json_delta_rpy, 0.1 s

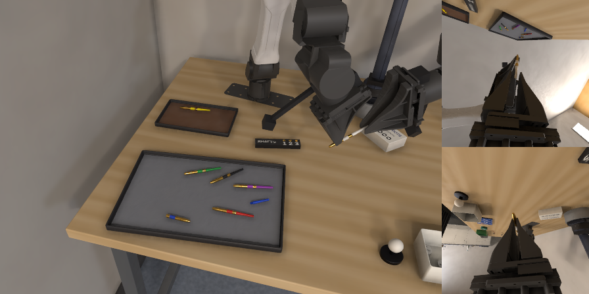R 332 -39 924, -24 53 -82, -80 -58 -14, 5. L 290 12 943, 59 -75 -29, 78 63 -4, 16. Camera 958 11 1398, -69 -33 -64, -43 90 0

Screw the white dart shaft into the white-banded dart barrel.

{"right": {"grip": 0.01}, "left": {"position": {"x": 0.3, "y": -1.2, "z": 1.7}, "rotation": {"roll": -6.9, "pitch": 8.6, "yaw": 5.8}}}
